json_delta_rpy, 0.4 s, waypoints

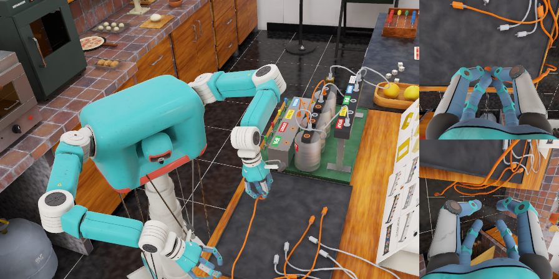R 630 -120 118, 41 56 -72, 90 -14 41, 37, tips 0 -25 123, 24 0 123, 0 25 123, -25 0 123. L 535 141 189, 18 10 -98, 97 -19 16, 2, tips 0 12 121, 6 0 118, 0 -3 117, -15 0 123. Base. Camera 1309 -458 1138, -70 40 -59, 56 82 -11

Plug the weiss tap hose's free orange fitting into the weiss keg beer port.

{"right": {"position": {"x": 0.1, "y": -0.7, "z": 0.1}, "thumb": {"thumb_x": 0.0, "thumb_y": -0.2, "thumb_z": -0.1}, "index": {"index_x": 0.2, "index_y": 0.0, "index_z": 0.1}, "middle": {"middle_x": 0.0, "middle_y": -0.3, "middle_z": -0.1}, "ring": {"ring_x": 0.1, "ring_y": 0.0, "ring_z": 0.0}}, "left": {"position": {"x": 0.2, "y": -0.1, "z": 0.3}, "grip": 0.00, "thumb": {"thumb_x": 0.0, "thumb_y": -23.0, "thumb_z": -16.2}, "index": {"index_x": -25.3, "index_y": 0.0, "index_z": -21.4}, "middle": {"middle_x": 0.0, "middle_y": 23.1, "middle_z": -20.3}, "ring": {"ring_x": 36.2, "ring_y": 0.0, "ring_z": -30.2}}, "base": {"forward": 7.2, "left": -7.9, "turn_left": 9.2}}
